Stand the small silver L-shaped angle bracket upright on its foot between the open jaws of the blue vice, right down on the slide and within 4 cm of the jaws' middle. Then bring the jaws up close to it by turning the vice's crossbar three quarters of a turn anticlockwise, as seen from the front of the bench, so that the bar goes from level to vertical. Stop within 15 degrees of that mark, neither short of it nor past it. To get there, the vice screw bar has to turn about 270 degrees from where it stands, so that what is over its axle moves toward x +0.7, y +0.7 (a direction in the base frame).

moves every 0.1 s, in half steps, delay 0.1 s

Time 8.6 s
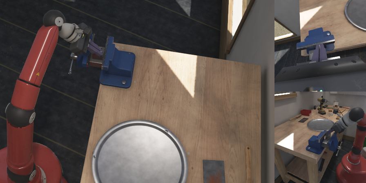C562 R493860476570570491486501401002e424862411

R500514498
R499510496
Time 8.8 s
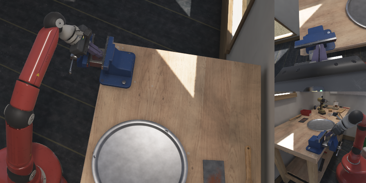C562 R493863477570571491487501401002e423861410

R500506498
hold
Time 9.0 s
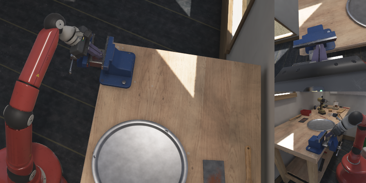C562 R493864477570570491486501401002e423861409

hold
R500504498498500500518
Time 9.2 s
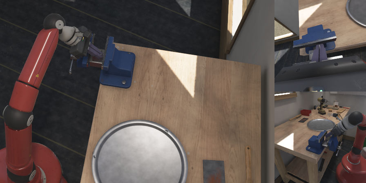C562 R493864477571570491486501401002e423861409

hold
R502500498
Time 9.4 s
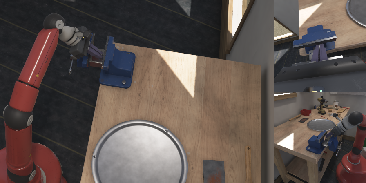C562 R493865477570570491486501401010e423861409

hold
R491488497
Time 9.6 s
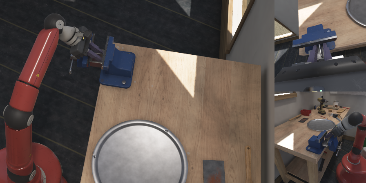C562 R493865477571570491486500401020e423861409

R478474500
R464460502
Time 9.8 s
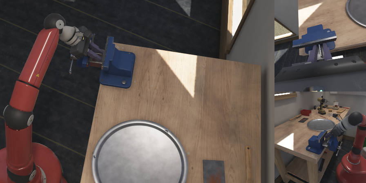C562 R493864477570570491486500401020e423861409

R456454506
R448458518501500492480
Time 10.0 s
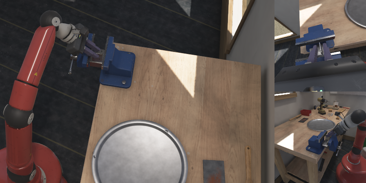C562 R489860477570570491487500401020e423862411

R439470535499500482500
R434490551497500472500
